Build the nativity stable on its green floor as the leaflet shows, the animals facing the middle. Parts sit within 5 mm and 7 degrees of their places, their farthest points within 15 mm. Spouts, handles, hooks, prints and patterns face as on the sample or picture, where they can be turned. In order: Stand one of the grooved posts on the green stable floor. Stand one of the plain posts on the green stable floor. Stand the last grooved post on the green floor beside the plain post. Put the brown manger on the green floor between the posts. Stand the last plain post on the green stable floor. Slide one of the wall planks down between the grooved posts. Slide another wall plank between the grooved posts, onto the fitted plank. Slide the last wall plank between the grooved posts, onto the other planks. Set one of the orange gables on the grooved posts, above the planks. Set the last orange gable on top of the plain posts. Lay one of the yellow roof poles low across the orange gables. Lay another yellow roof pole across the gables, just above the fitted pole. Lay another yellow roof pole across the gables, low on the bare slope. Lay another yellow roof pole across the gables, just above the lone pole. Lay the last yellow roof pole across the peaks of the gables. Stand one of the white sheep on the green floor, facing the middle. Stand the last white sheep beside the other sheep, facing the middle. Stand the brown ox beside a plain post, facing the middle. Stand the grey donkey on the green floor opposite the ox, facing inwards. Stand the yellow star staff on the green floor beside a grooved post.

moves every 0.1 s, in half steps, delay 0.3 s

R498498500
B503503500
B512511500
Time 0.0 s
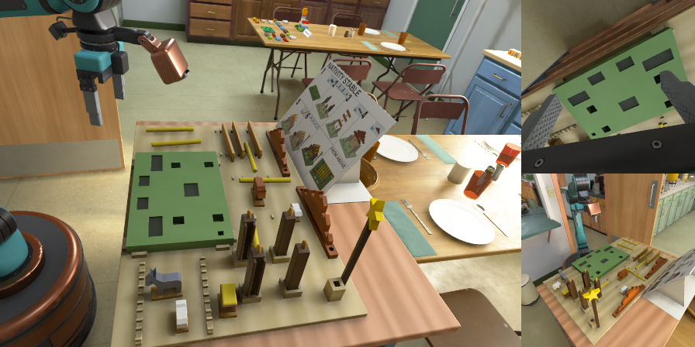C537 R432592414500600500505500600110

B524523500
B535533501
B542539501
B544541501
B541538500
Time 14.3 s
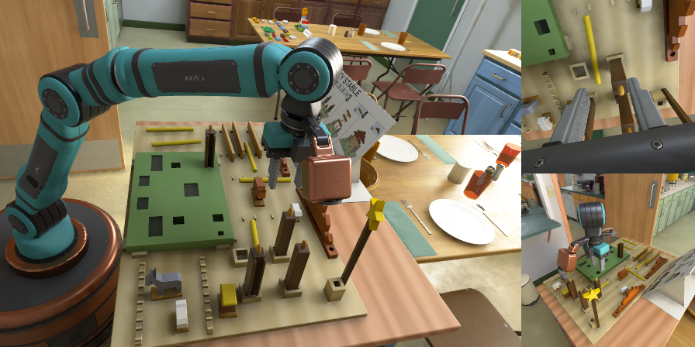C537 R527606379500600500597500524044

R500504500
hold
hold
hold
hold
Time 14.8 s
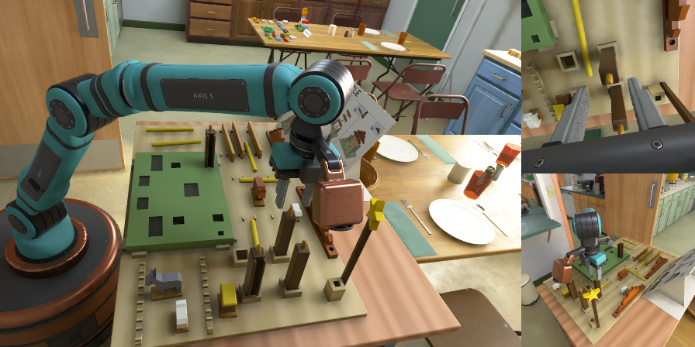C537 R529610375500600500597500524044

hold
hold
R499496504
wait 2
R499506504
R499518506500502500500
R499540506
R499560506500504500500
R499572506
R497572505
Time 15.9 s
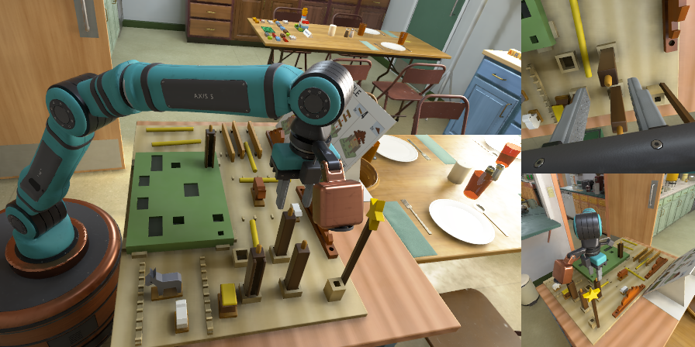C537 R530613376500600500597500523044

R497558505
R498542502
R498524502
hold
hold
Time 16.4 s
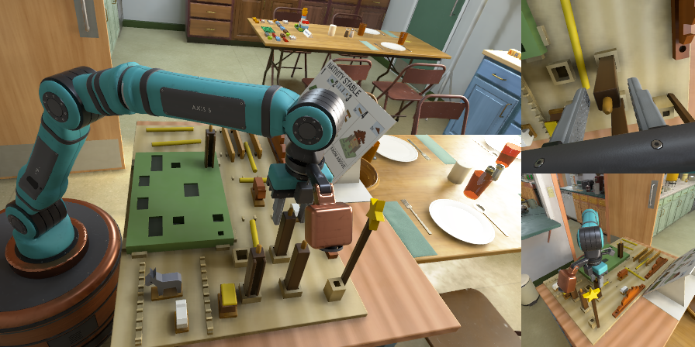C537 R530625376500600500598500522044

hold
hold
R498496502500500500460
R498496502500500500460
R498496502500500498469
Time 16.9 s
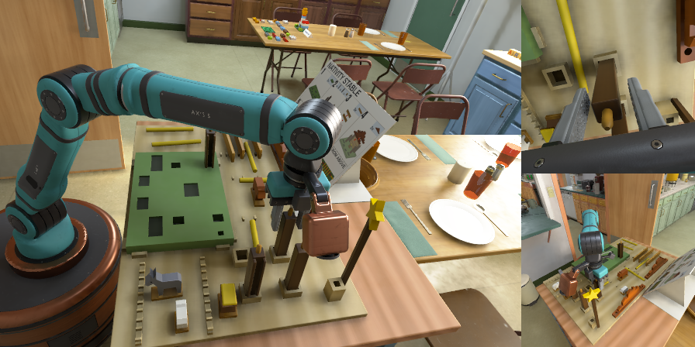C537 R530627376500600500598500522044

hold
hold
R496498503500500500500
hold
hold
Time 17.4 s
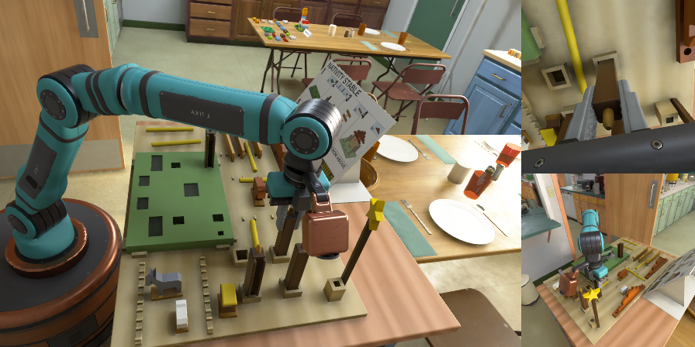C537 R530627376501600500598499522023

R498486502
R498472502
R498448502
R492430503
R477418507
R453418513
R414422522
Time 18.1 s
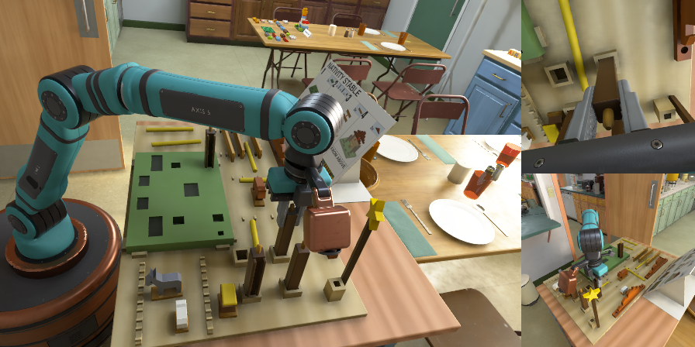C537 R530620376500600500598500522023

R379430529
R350442537
R334458541
R328478542
R326496542
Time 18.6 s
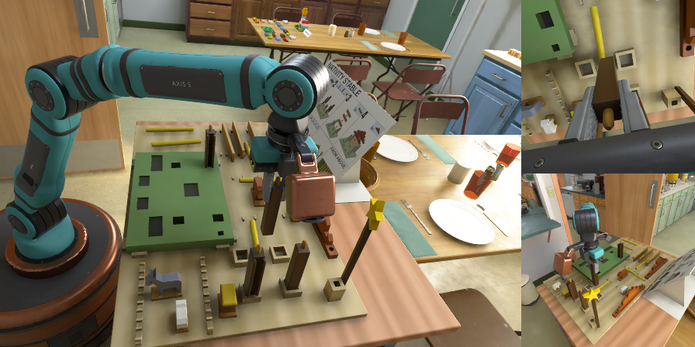C537 R515608380500600500598500522023

R334516541
R346534538
R375550532
R406558523
R444554516
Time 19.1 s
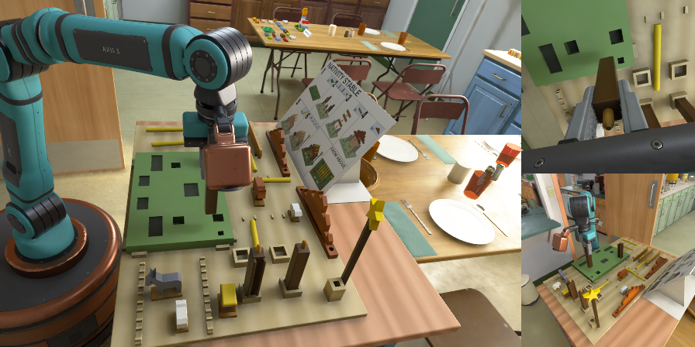C537 R484608387501600500598499522023

R469544508
R486526504500502500500
hold
hold
hold
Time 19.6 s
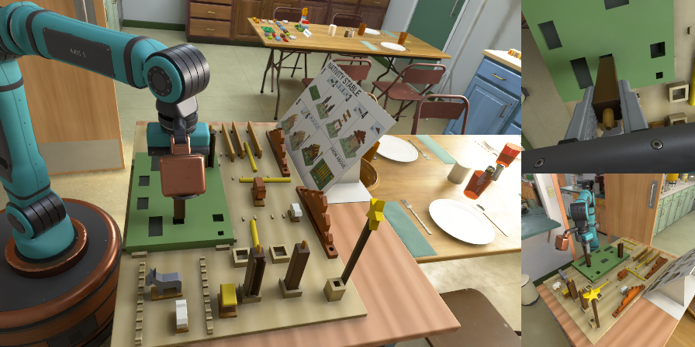C537 R472618390500600500598500522023

hold
R498500502
R498504500498498500500
R498510500
R498514500
R498524502500500500500
R498534502
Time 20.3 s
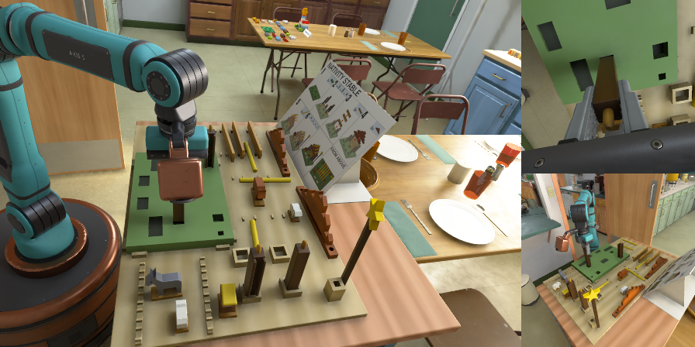C537 R472619390500600500598500522023

R498538502
R498538502
R498534502
R498528502
R498520502
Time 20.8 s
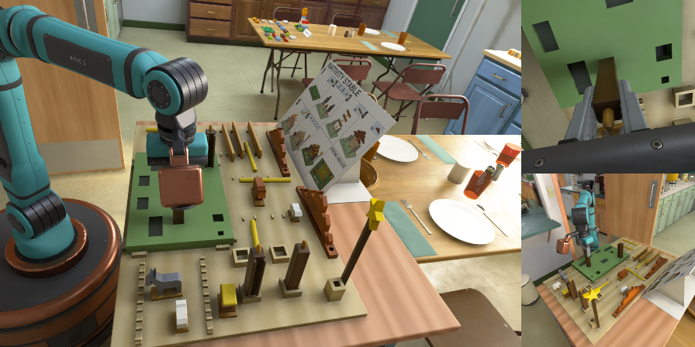C537 R472624390500600500598500522023

hold
R498508502
R498498502
R498496502
hold
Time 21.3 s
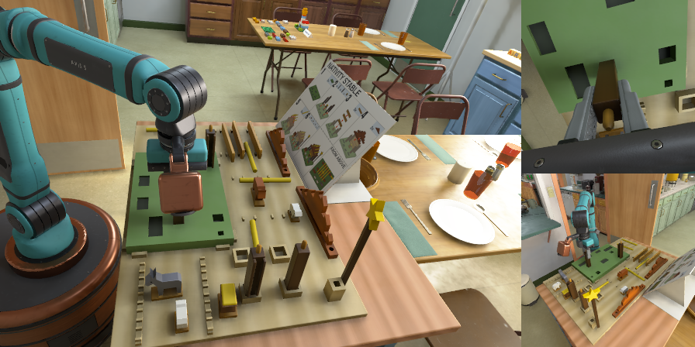C537 R472626390500600500598500522024

hold
hold
R498496502500500500521
hold
hold
hold
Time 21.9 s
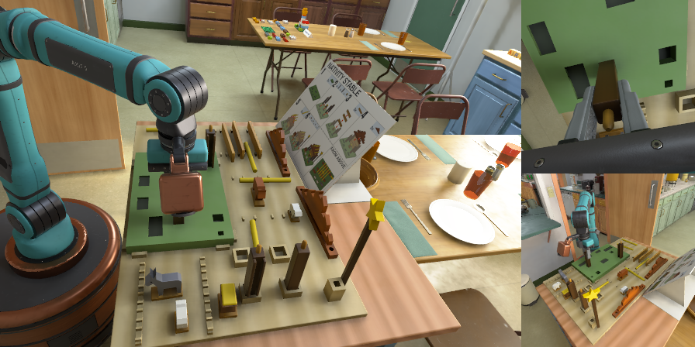C537 R472626390500600500598500522040

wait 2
R498484502
R498466502
R498434502
R498408500
R500394498
R507394493
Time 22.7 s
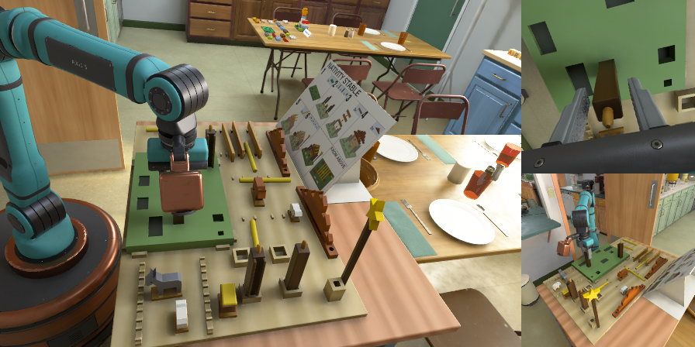C537 R472622390500600500598500522044

R525406476
R548422455
R579444426500498500500
R606464403
R623486386
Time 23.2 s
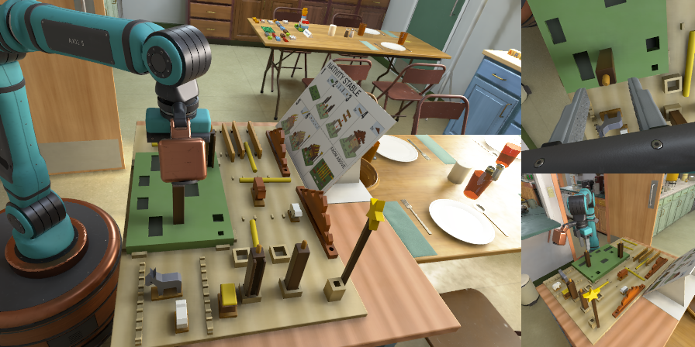C537 R474605388500600500598500522044

R632502377500498500500
R632520377
R627530381
R609542398
R589546417
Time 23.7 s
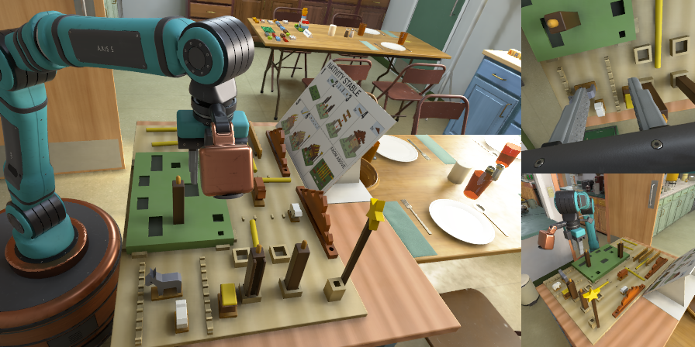C537 R496600367500600500597500523044

R559544443500498498500
R534536467
R514524486
R505512495500500500500
hold
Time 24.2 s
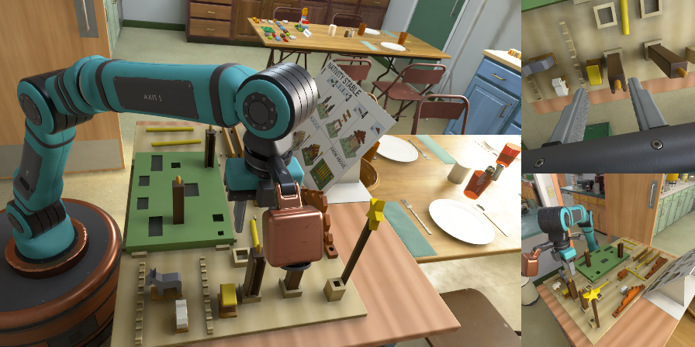C537 R513609351500600500597500524044

hold
hold
hold
R496506503
R498518502500502500500
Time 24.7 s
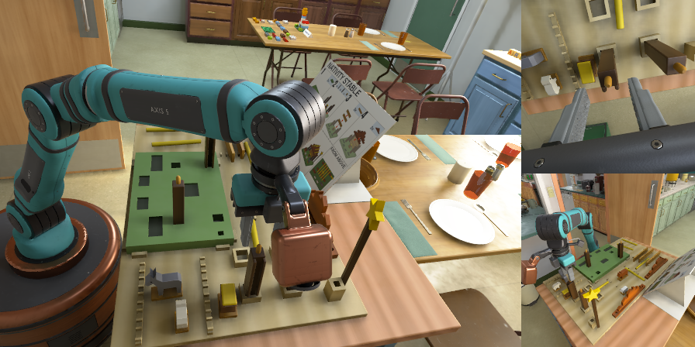C537 R514611350500600500597500524044

R498540502500504500500
R498560502
R498572502
R498572502500502498500
R498558502
R496540503
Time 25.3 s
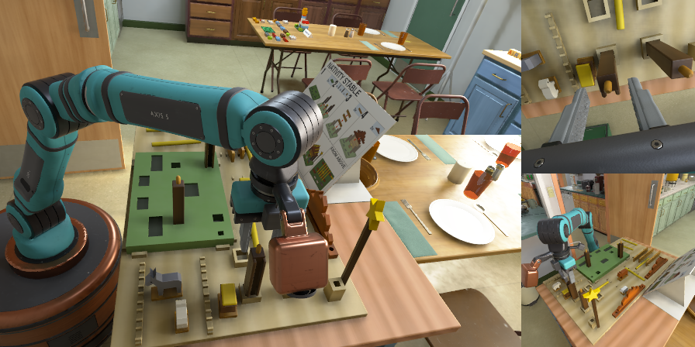C537 R514617350500600500597500522044

R496522503
hold
R498502502
hold
hold
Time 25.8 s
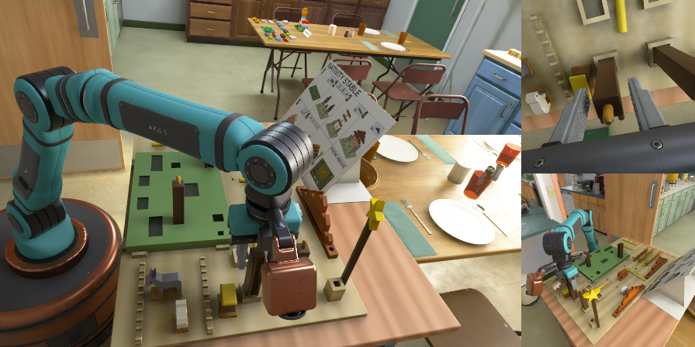C537 R514627351501600500598499522044

hold
R498496502498500500460
R498496502498500500460
R498496502500500500462
R498496502500500500500
hold
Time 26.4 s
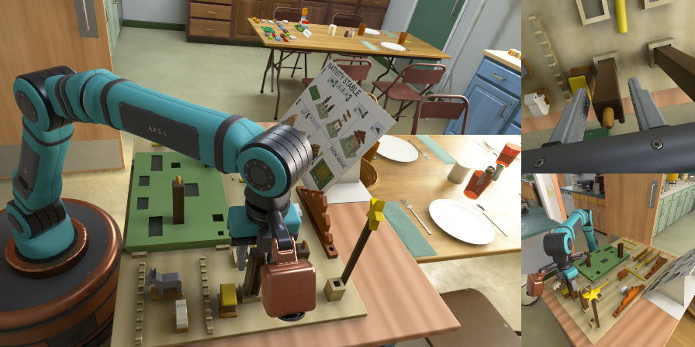C537 R514627350500600500598500522024

hold
R498484502
R498470502
R496444503500496500500
R497422505500490500500
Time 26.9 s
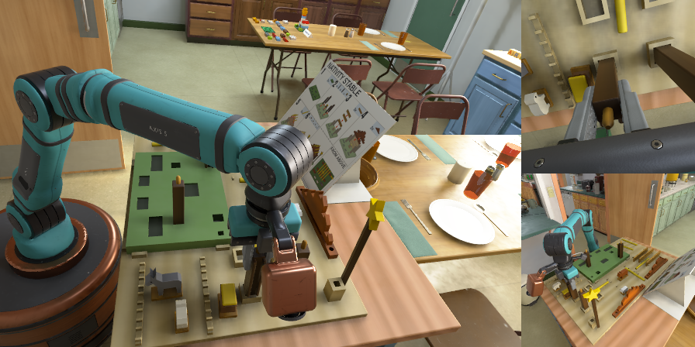C537 R514627351500600500598500522024

R493404511500466500500
R488398518500440500500
R484402529500414500500
R479412537500398500500
R476426546500390500500
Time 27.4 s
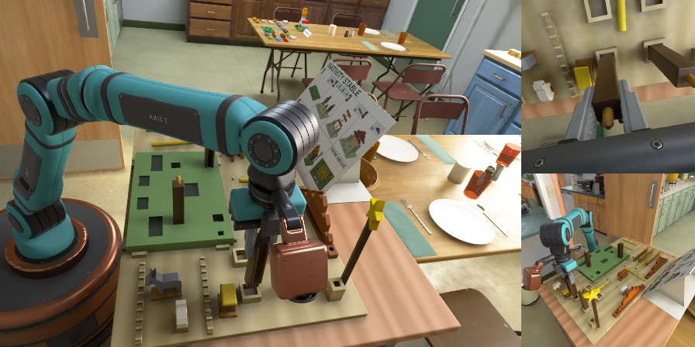C537 R513614351500600500594500534024

R475440552500386500500
R473452556500384500500
R472464560500384500500
R470476563500384500500
R469484565500384500500
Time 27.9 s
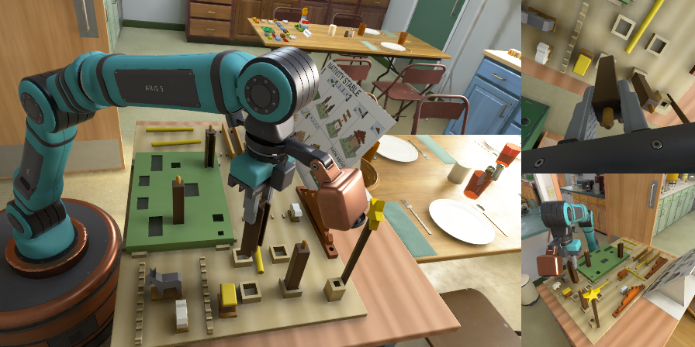C537 R510600359500600500550500587024

R469492565500384500500
R469498567500384500500
R469506567500384500500
R467512567500386500500
R467520569500386500500
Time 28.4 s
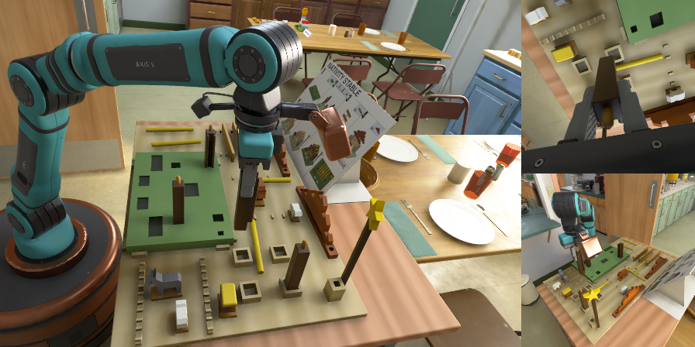C537 R504598372500600499469501595024

R467526569500386500500
R467534567500384502500
R469540565502384502500
R470548563502388502500
R472552558502394500500
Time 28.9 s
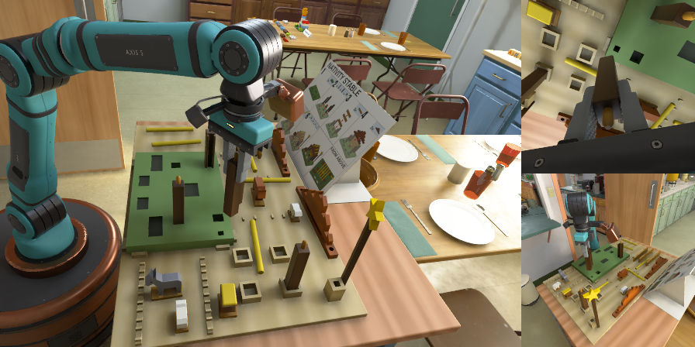C537 R498603384500600499412501548024

R476556548500408500500
R481556537500424500500
R487552524500448500500
R492542513
R495526507
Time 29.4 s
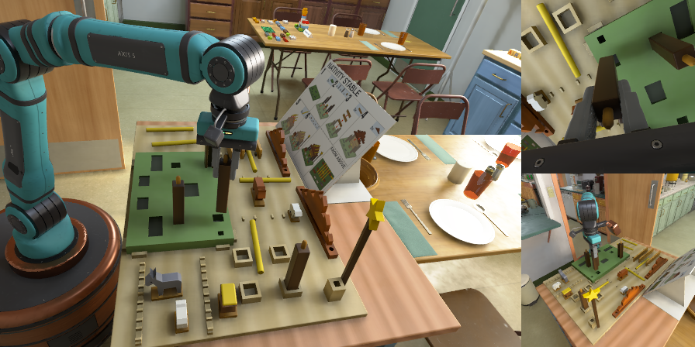C537 R494614394500600500401500487024

R497512505
hold
hold
hold
R498500502
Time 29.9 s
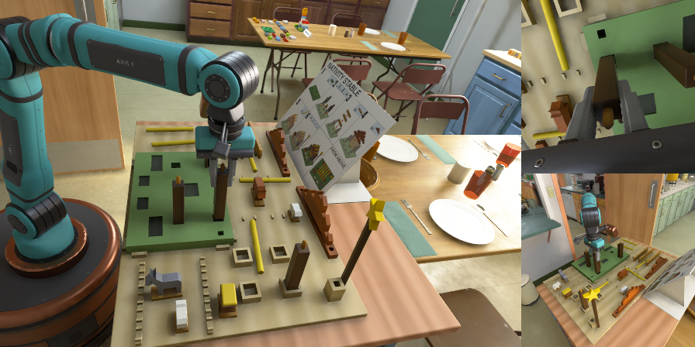C537 R494618395500600500402500479024

R499504504
R499510504500498502500
R497514505
R496526503
R498534502500500500500
R498538502
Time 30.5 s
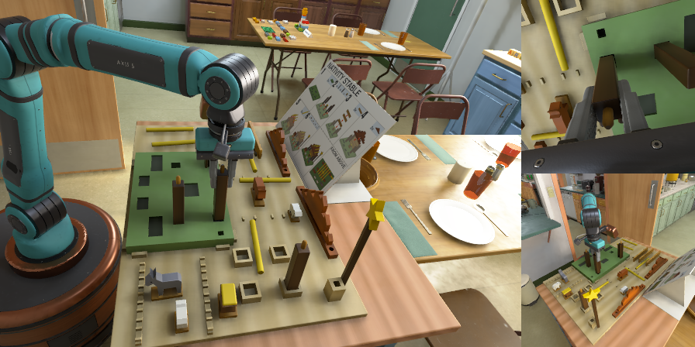C537 R494620395500600500402500478024

R498536502
R498534502
R498530502
hold
hold
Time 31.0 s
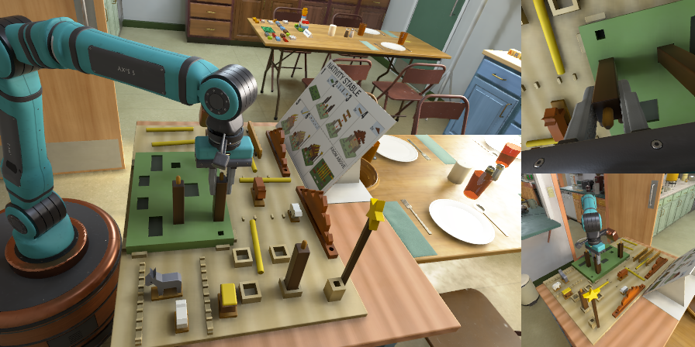C537 R493626395500600500402500478024

R498508500
R498498500
R498496500
hold
hold
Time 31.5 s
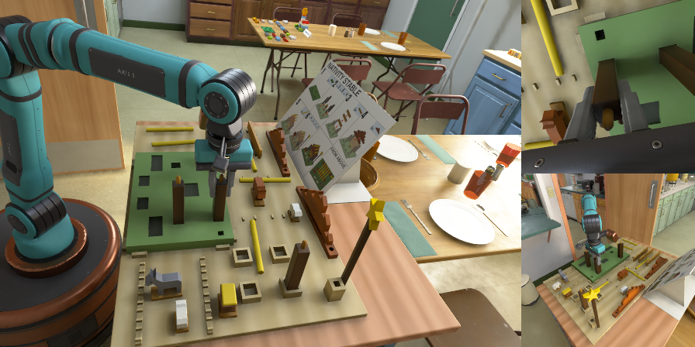C537 R494626395500600500402500478024

hold
R498494502500500500524
hold
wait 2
R498498502
hold
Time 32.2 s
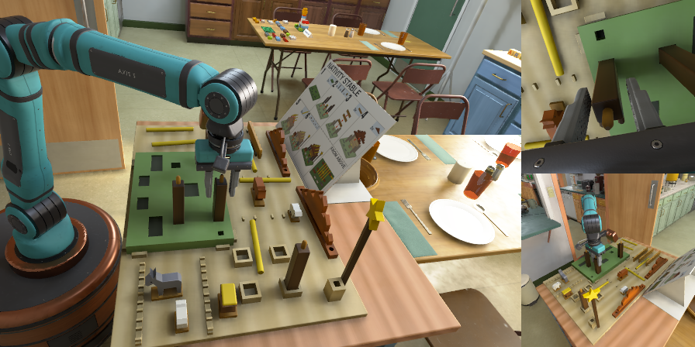C537 R494626395500600501402500478048

hold
R498486502
R498470502
R498442502
R496420503
R496408501
R498412498
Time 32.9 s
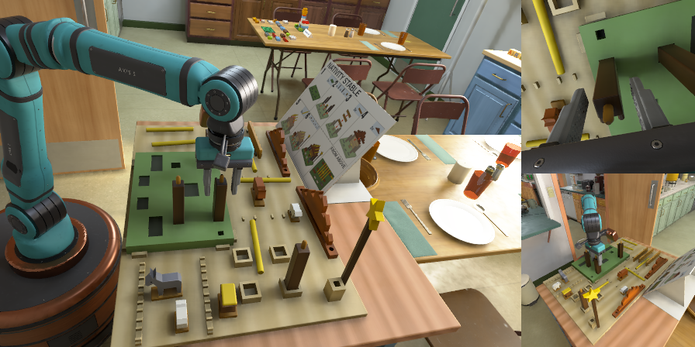C537 R494623395500600501402500478048

R500430486
R506452469
R510484438500502500500
R516512411
R522544384498504500500
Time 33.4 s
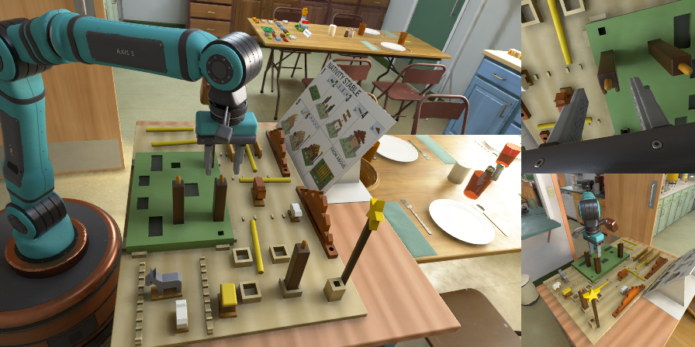C537 R494608393500600501402500478048

R526566367498506500500
R527584359
R527592357498506498500
R525592361
R522588370498506498500
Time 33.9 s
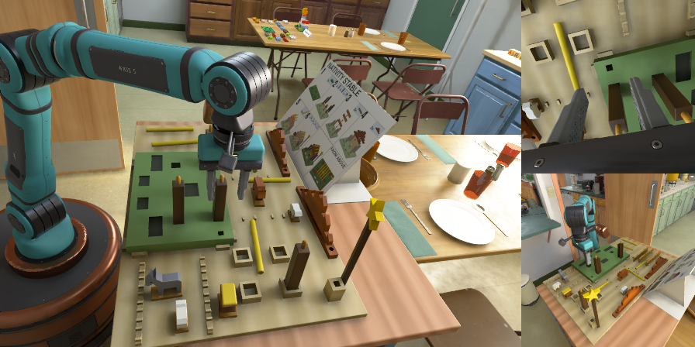C537 R498616373499600501402500480048

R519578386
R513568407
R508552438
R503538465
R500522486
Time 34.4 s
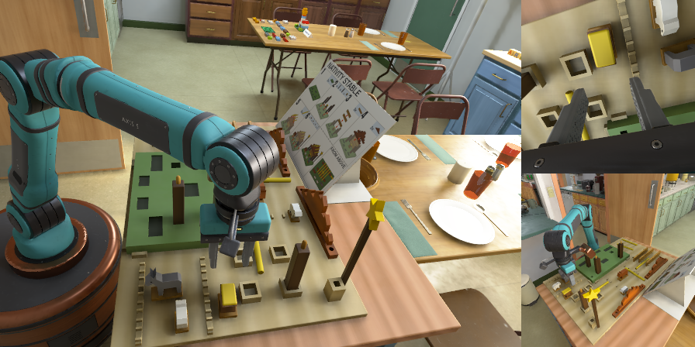C537 R503633347500600500401500483048

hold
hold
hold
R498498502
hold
